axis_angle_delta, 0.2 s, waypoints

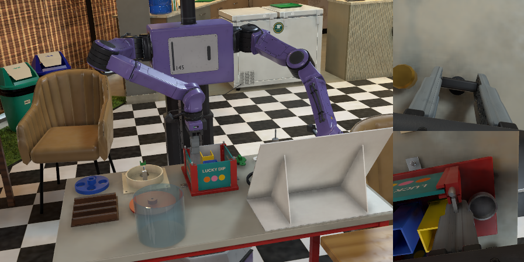R 387 -63 105, 0 0 -100, -100 1 0, 3. L 474 362 20, -62 0 -79, 1 100 0, 43. Base. Camera 1896 -327 770, -92 17 -36, 20 98 -5

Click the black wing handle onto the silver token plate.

right position: 0.0 0.0 -0.5; rotation: 0.90 -0.36 0.24 0.2; gripper: 0.0
left position: 0.0 0.0 -0.1; rotation: 0.25 -0.90 -0.36 0.2; gripper: 3.3
base: 0.0 0.0 0.0
